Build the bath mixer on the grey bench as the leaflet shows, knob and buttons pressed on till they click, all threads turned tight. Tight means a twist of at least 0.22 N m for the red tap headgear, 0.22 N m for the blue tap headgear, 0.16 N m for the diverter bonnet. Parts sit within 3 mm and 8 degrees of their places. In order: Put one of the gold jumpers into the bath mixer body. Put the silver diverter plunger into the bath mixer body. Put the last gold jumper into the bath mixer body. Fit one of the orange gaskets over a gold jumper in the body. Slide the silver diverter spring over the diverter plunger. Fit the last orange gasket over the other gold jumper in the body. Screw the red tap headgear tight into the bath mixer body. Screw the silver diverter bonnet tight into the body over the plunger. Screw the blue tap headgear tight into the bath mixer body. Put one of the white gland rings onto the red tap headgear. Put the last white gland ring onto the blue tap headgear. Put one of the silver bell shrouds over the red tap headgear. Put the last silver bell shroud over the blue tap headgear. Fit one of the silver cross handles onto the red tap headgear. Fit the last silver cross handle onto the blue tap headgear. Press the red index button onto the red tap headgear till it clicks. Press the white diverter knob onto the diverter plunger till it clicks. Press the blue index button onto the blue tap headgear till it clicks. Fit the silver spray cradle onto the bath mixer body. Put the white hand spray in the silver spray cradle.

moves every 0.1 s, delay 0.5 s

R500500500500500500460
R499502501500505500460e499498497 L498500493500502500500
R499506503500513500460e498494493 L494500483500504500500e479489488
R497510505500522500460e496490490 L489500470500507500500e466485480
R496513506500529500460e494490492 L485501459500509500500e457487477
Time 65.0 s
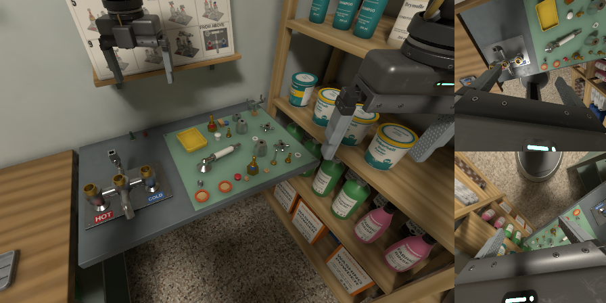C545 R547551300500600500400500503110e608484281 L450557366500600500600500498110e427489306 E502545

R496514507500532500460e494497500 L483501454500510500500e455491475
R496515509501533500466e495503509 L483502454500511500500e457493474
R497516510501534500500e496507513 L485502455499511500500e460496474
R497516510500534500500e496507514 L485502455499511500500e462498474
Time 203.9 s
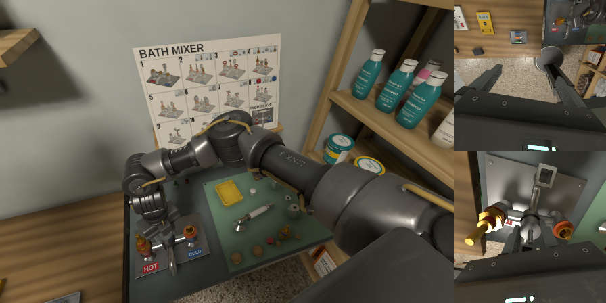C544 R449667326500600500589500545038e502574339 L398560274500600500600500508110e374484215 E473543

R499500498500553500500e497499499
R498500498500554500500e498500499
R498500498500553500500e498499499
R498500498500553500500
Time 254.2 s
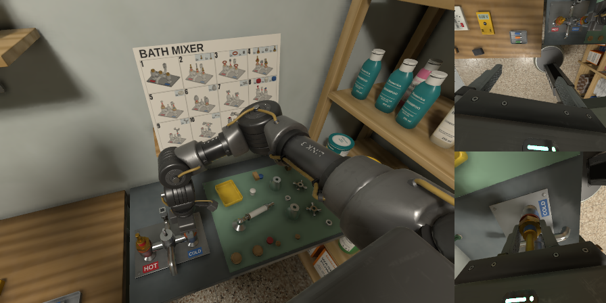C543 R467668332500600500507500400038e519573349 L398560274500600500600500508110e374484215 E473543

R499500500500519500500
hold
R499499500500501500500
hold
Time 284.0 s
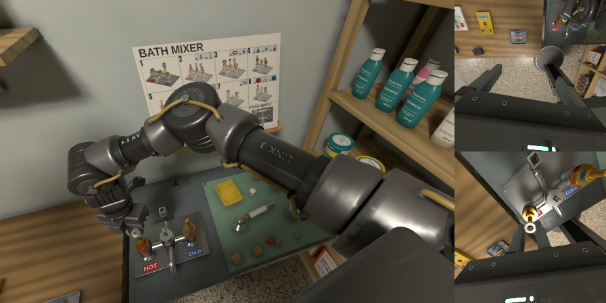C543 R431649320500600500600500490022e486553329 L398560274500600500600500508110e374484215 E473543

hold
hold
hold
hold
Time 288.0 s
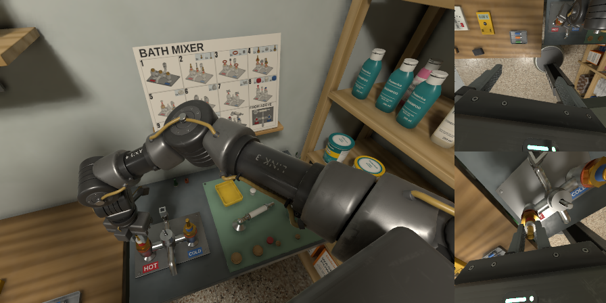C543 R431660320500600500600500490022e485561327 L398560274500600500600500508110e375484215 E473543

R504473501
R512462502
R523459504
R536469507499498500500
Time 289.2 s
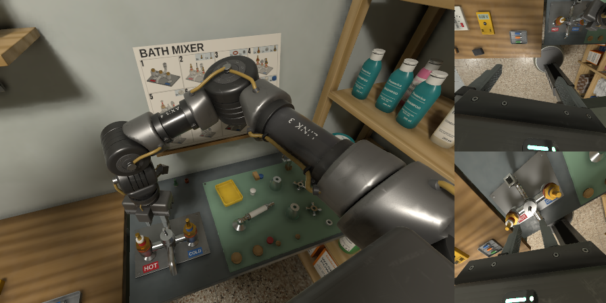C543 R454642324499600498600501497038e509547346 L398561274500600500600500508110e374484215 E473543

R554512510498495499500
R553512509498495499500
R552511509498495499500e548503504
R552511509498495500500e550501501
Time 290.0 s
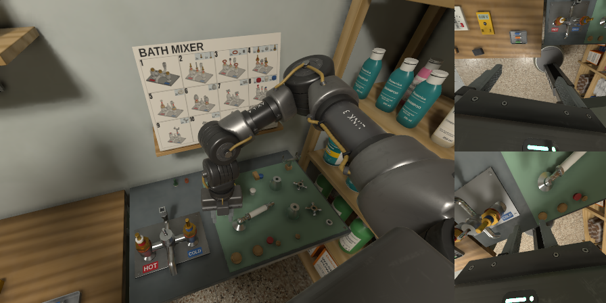C544 R500651332501600492599500512038e551552358 L398560274500600500600500508110e374483215 E473543

R553512509498495500500e552510484
R552513508498495500500e551512481
R552511509499496499500e544506481
R553511509499496499500e540502480
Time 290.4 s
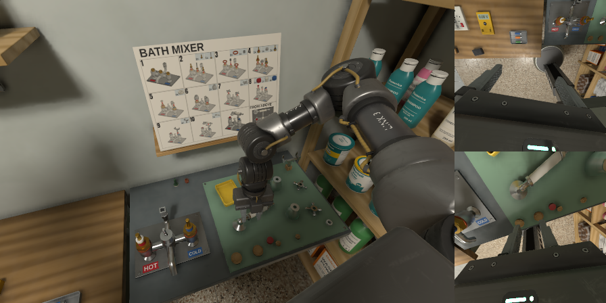C544 R525657337502599489598500520038e574554356 L398559274500600500600500508110e375483215 E473543

R552511509498495499500e540507477
R553511509498495499500
R552511509499495499500
R553512510499495499500
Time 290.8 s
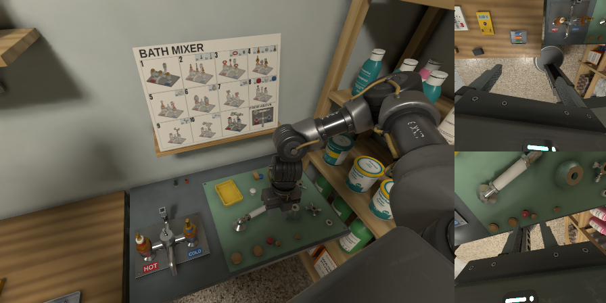C543 R548663341503599486596500527038e595558348 L398560274500600500600500508110e374484215 E473543

R552512509498495499500
R549511508498495499500
R544510508499495499500
R530512505
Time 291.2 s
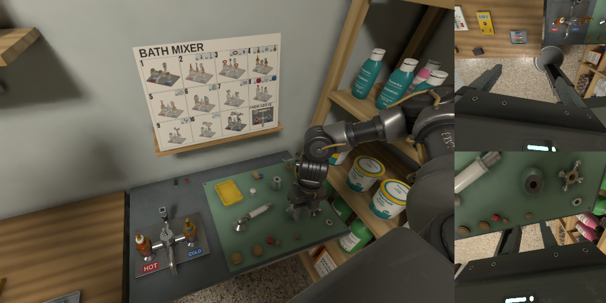C543 R571667345505599484594500534038e610560339 L398560274500600500600500508110e374484215 E473543

R516513503500499500500
R506509501
R501503501
hold
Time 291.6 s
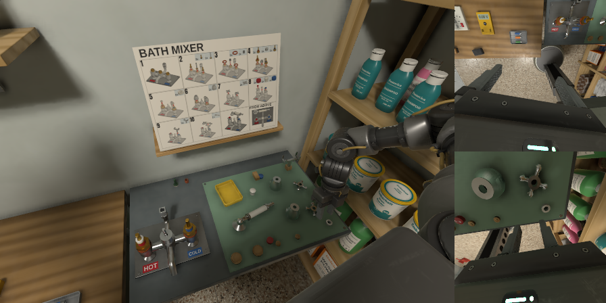C543 R590672349508598482592500540038e618561332 L398560274500600500600500508110e374484215 E473543

hold
hold
R500510500
R499520500
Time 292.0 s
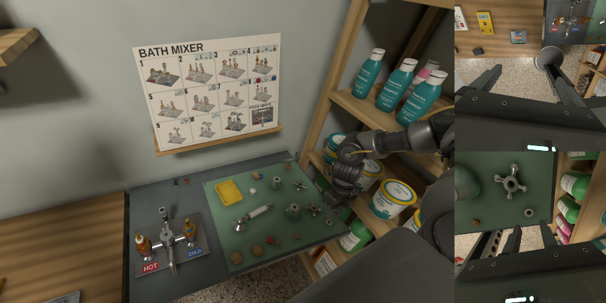C543 R597676350508598482591501541038e618562332 L398560274500600500600500508110e374484215 E473543

R499523500
R499521500
R500518500
R500514500
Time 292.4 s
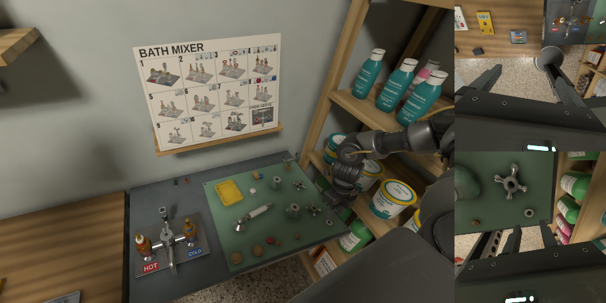C543 R597678350508598482591500541038e617563333 L398560274500600500600500508110e374484215 E473543

R501508500
hold
hold
R500499500500500500478
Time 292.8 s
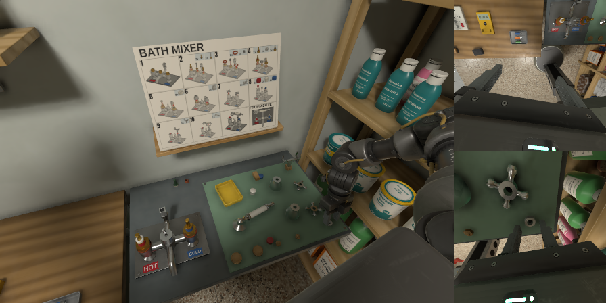C544 R596687350508598482591500541038e613568335 L398560274500600500600500508110e375484215 E473543

hold
hold
hold
hold
hold
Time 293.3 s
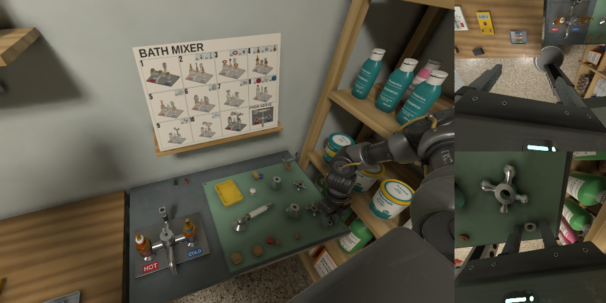C543 R597689350508598482591500541038e612570336 L398560274500600500600500508110e374484215 E473543

R499500500500500500492
hold
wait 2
R490494498
R477488496
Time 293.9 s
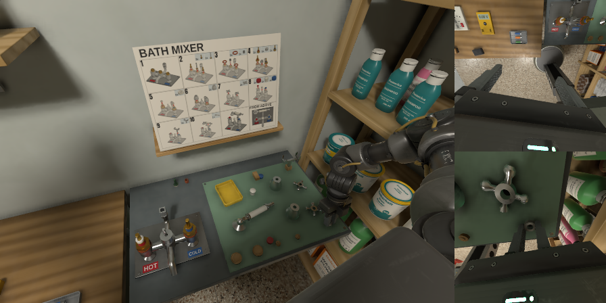C543 R596689350508598482591500541021e612570336 L398560274500600500600500508110e374484215 E473543

R463484495
R452483494
R448483493
R447483492
R448483493
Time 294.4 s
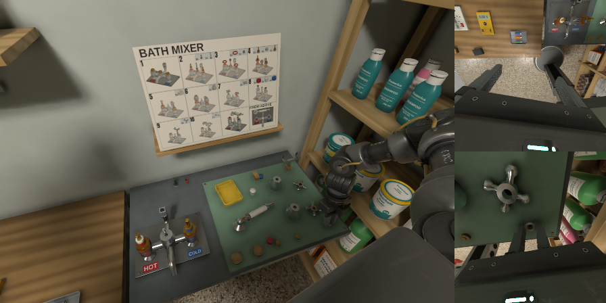C543 R593687350508598482591500541021e612569336 L398560274500600500600500508110e374484215 E473543

R449483493500500500500
R449484493
R448484492e461497519
R448483492
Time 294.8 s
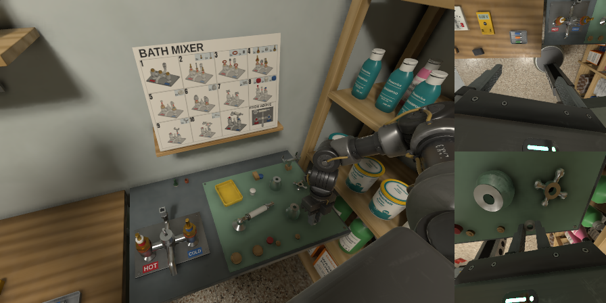C543 R574680347508598482591500541021e605568342 L398560274500600500600500508110e375484215 E473543

R448483493
R447483493
R449483493
R449483492
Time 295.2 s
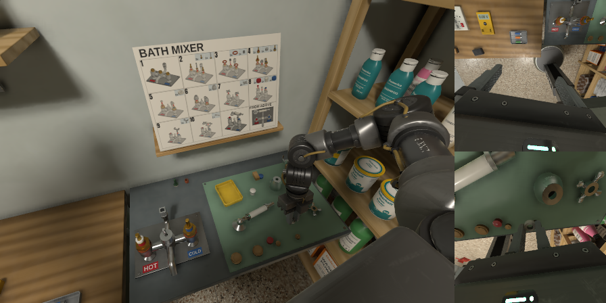C543 R548672343508598482591500541021e590567349 L398560274500600500600500508110e374484215 E473543

R449483492
R448483493e448484506
R448483493e447480503
R448483493e448485500
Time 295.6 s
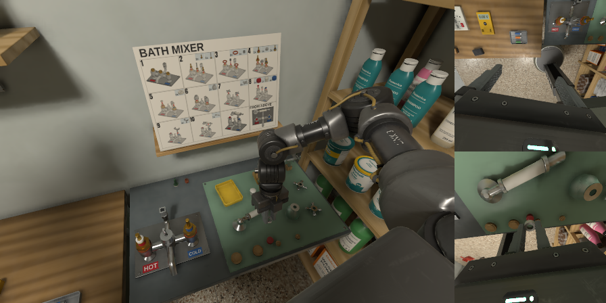C543 R529665340508598482591500541021e572566355 L398560274500600500600500508110e375484215 E473543

R448483493e453488496
R449483492e452486493
R449482493e450480491
R453486493e454485489
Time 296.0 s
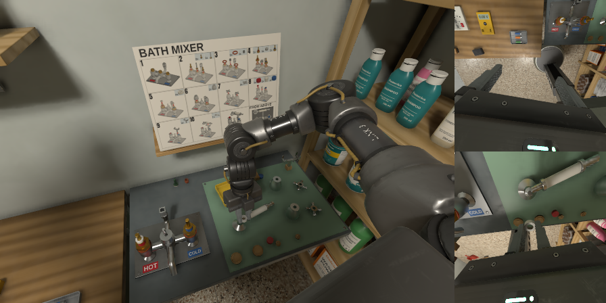C544 R506658337508598482591500541021e550561357 L398560274500600500600500508110e374483215 E473543

R458487494
R469495495
R482504498
R493506500
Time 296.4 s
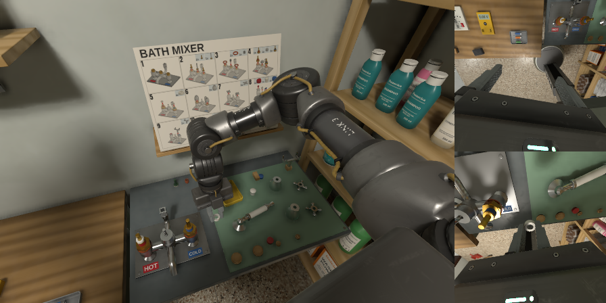C543 R484651334508598482591500541021e529554354 L398560274500600500600500508110e374484215 E473543

hold
hold
hold
hold
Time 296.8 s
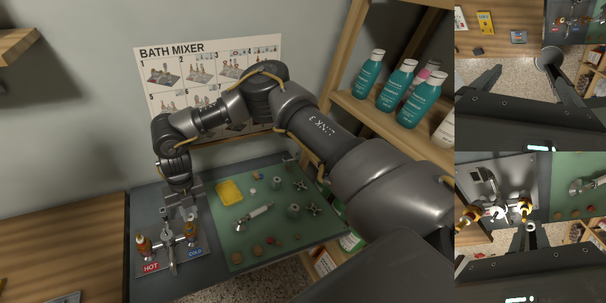C543 R468648331508598482591500541021e517553350 L398560274500600500600500508110e375484216 E473543

hold
hold
hold
R501500500
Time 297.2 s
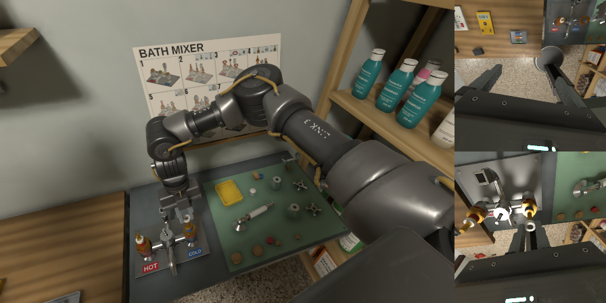C544 R467649331508598482591500541021e516553350 L398560274500600500600500508110e374484215 E473543

R501502500
R500504500
R500505500
R500506500
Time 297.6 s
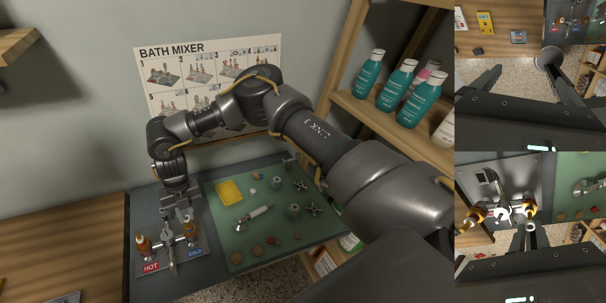C543 R467649331508598482591500541021e516553350 L398560274500600500600500508110e375484215 E473543

R500506500
R500506500
R500505500
R500505500
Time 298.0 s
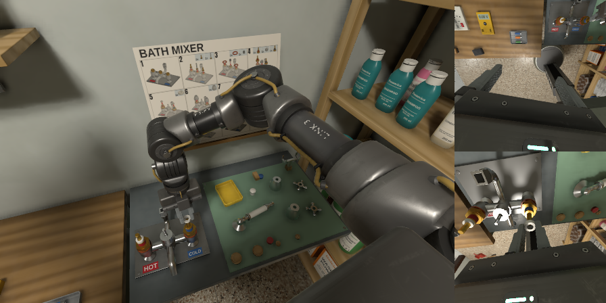C543 R467650331508598482591500541021e516554350 L398560274500600500600500508110e375484215 E473543

R500505500
R501506500
R501506500
R500506500
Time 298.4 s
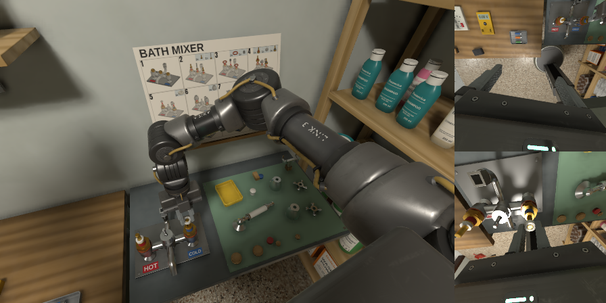C543 R467653331508598482591500541021e515556349 L398560274500600500600500508110e374484215 E473543

R500505500
R500505500
R500505500
R500506500
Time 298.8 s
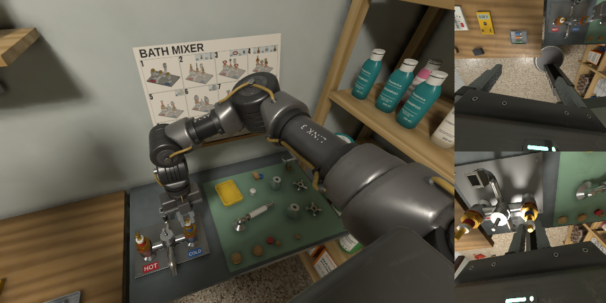C543 R467655332508598482591500541021e515558349 L398560274500600500600500508110e375484215 E473543

R500506500
R500505500
hold
hold
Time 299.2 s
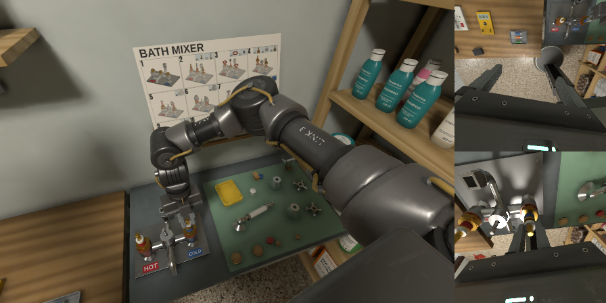C543 R467658332508598482591500541021e515560349 L398560274500600500600500508110e374484215 E473543

R500501500500500500516
hold
hold
hold
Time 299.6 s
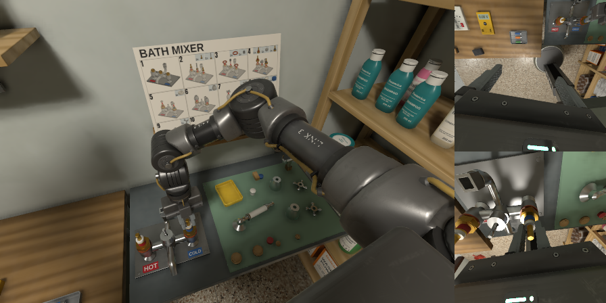C543 R467659332508598482591500541021e514561349 L398560274500600500600500508110e374484215 E473543

R501498498
R503489491
R508479486
R522476489502500500500
R536480499503501501529
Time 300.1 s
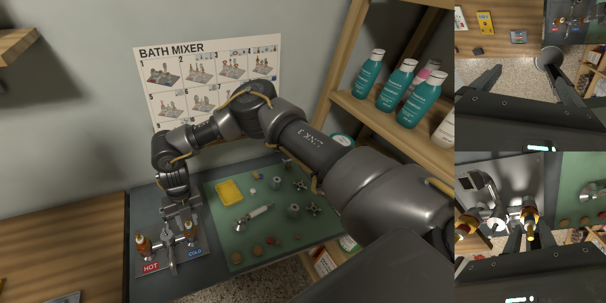C543 R467660332508598482591500541037e514561349 L398560274500600500600500508110e375484215 E473543

R543493513504500502500
R546506526504500502500e546496512
R546513531504500502500e546501510
R545513532505500502500e548501507
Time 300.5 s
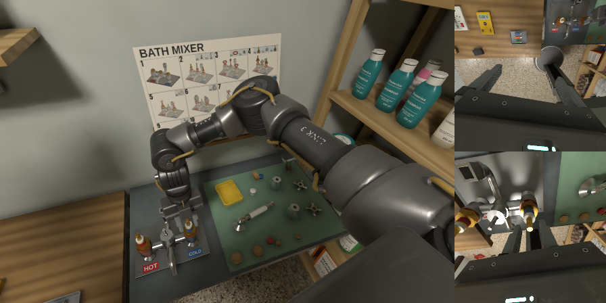C543 R470654328508598482591500542037e519557351 L398560274500600500600500508110e375484215 E473543

R543513531505500502500
R544513531505500502500
R545513531505500502500
R546513531505500502500
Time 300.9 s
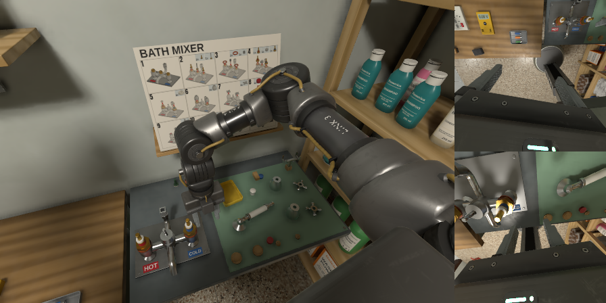C543 R488652335505599489591500541065e539555357 L398560274500600500600500508110e374484215 E473543

R545513532505500502500
R544512531505500502500e540500493
R545512532505500502500e540500491
R544512531505500502500
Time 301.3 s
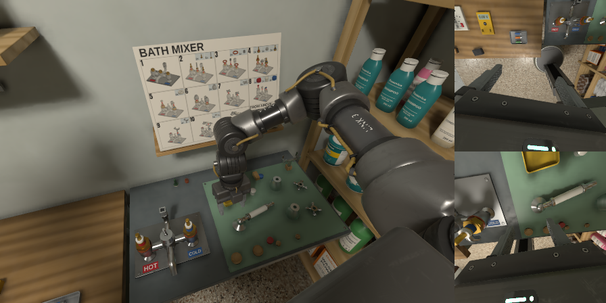C543 R509658350501600497591500541066e559556358 L398560274500600500600500508110e375484215 E473543

R544513531505500502500e541510486
R543512531505500502500e537512485
R539512530505500502500
R532511530505500502500
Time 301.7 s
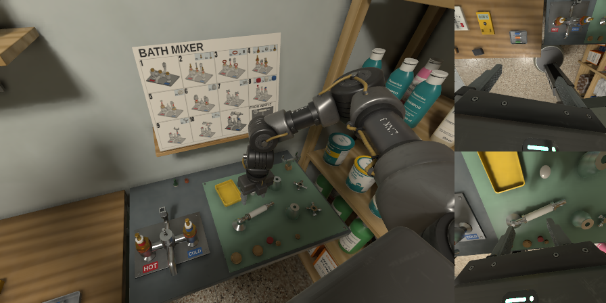C544 R526663362499600503591500541066e578557354 L398560274500600500600500508110e374484215 E473543

R522511530504500501500
R511509528
R502508526
R498507521
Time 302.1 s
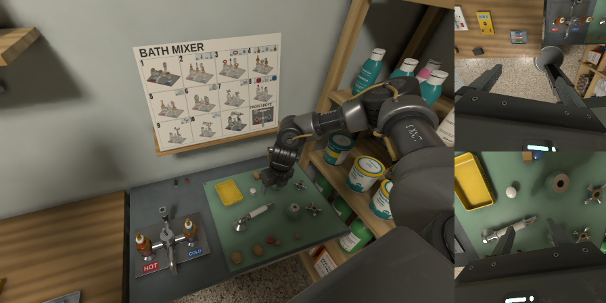C543 R546670377495599510591500541066e593562349 L398560274500600500600500508110e374484215 E473543

R497504512
R499501504
hold
hold
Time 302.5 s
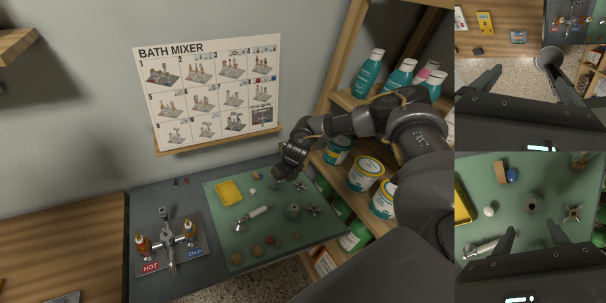C543 R553673388494599514591500541066e592564349 L398560274500600500600500508110e374484215 E473543

hold
hold
R499510501
R499520502
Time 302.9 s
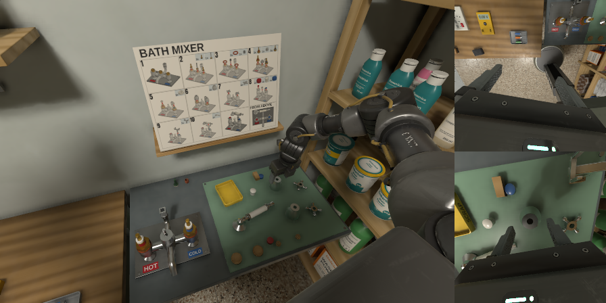C544 R552675393494599514591500541066e589566350 L398560274500600500600500508110e374484215 E473543

R499523502
R499521503500500501500
R499518503
R499514502
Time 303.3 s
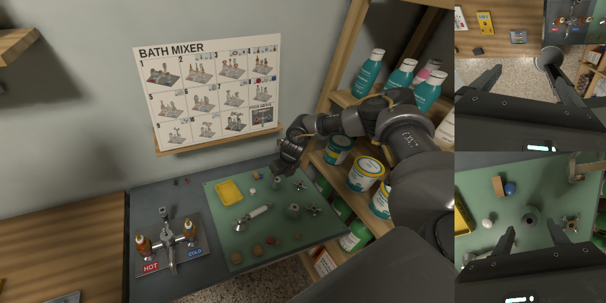C543 R552675393494599514591500541066e589566350 L398560274500600500600500508110e374484215 E473543

R499508501
hold
hold
R500499499500500500476
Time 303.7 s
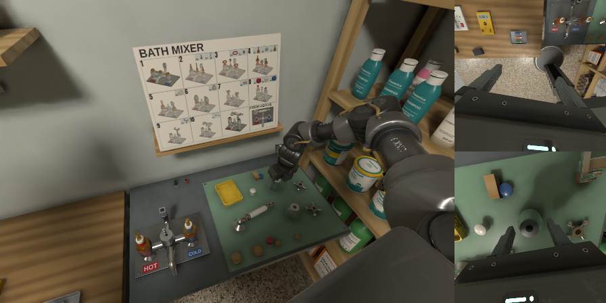C544 R552686394494599514591500541066e584573350 L398560274500600500600500508110e374484215 E473543

hold
hold
hold
R500500500
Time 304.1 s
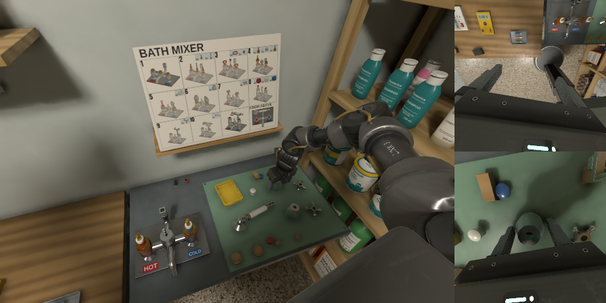C543 R552688394493599514591500541066e583575350 L398560274500600500600500508110e374484215 E473543

hold
hold
hold
R503491491
